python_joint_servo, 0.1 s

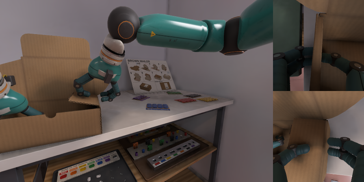R joints 93 64 -62 121 -126 72 -6, 565 -100 867, 56 23 -79, 5 -97 -24, 33, tips 0 -25 128, 12 25 131, -12 25 131. L joints 99 55 -78 108 -137 71 -10, 610 101 795, 61 -4 -79, -10 -99 -3, 4, tips 0 10 127, 12 -12 130, -12 -12 130. Torso joints 376. Base. Camera 174 -45 956, 86 -47 -18, -48 -88 0
right.servo_j([1.630, 1.122, -1.079, 2.111, -2.199, 1.249, -0.113])
right.gripper.move(0.033)
right.move_thumb(0.000, -0.025, 0.128)
right.move_index(0.012, 0.025, 0.131)
right.move_middle(-0.012, 0.025, 0.131)
left.servo_j([1.724, 0.957, -1.370, 1.891, -2.396, 1.246, -0.177])
left.gripper.move(0.004)
left.move_thumb(0.000, 0.010, 0.127)
left.move_index(0.012, -0.012, 0.130)
left.move_middle(-0.012, -0.012, 0.130)
torso.move(0.376)
base.move(0.000, 0.000, 0.000)

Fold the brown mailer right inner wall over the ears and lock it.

right.servo_j([1.712, 0.983, -1.176, 2.054, -2.291, 1.502, -0.031])
right.gripper.move(0.035)
right.move_thumb(0.000, -0.027, 0.130)
left.servo_j([1.692, 0.947, -1.393, 1.889, -2.475, 1.236, -0.137])
left.gripper.move(0.000)
left.move_thumb(0.000, 0.001, 0.123)
left.move_index(0.012, -0.003, 0.126)
left.move_middle(-0.012, -0.002, 0.125)
torso.move(0.375)
